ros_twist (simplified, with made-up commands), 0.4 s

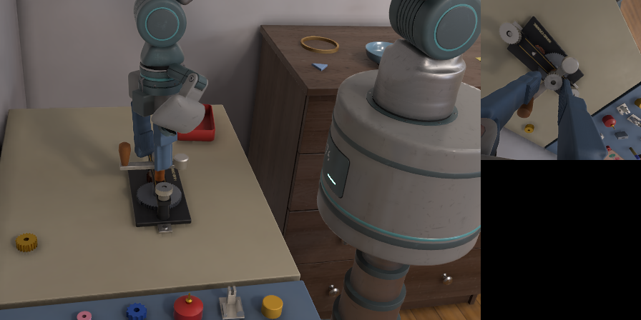R 505 112 99, -4 5 -100, -61 79 7, 35. Base. Camera 523 991 652, -15 -84 -52, -99 11 10

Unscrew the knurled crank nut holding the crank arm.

twist: {linear: {x: 0.033, y: -0.014, z: 0.002}, angular: {x: 0.01, y: 0.01, z: -2.04}}
gripper: {position: 0.035}
cmd_vel: {linear: {x: 0.000, y: 0.000}, angular: {z: 0.000}}
